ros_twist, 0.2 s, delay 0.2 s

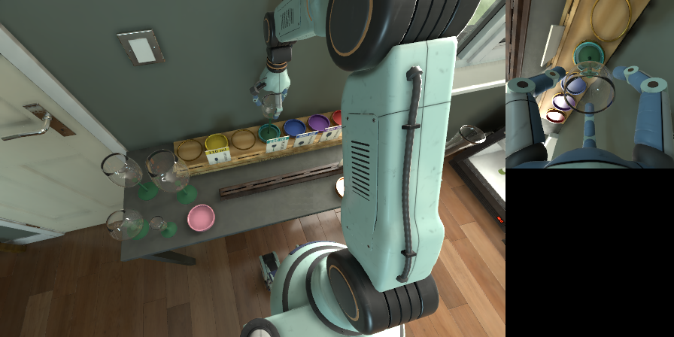R 536 2 186, 0 1 -100, 100 0 0, 79, tips 0 -48 146, 41 23 147, -41 23 147. Base. Head -14 62. Camera 34 195 717, 45 -11 -88, -24 -97 0

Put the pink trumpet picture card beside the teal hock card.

twist: {linear: {x: 0.000, y: 0.000, z: 0.070}, angular: {x: 0.00, y: 0.00, z: 0.00}}
gripper: {position: 0.093}
thumb: {thumb_x: 0.000, thumb_y: 0.000, thumb_z: 0.000}
index: {index_x: 0.000, index_y: 0.000, index_z: 0.000}
middle: {middle_x: 0.000, middle_y: 0.000, middle_z: 0.000}
cmd_vel: {linear: {x: 0.000, y: 0.000}, angular: {z: 0.00}}
head: {pan: 0.00, tilt: 0.00}
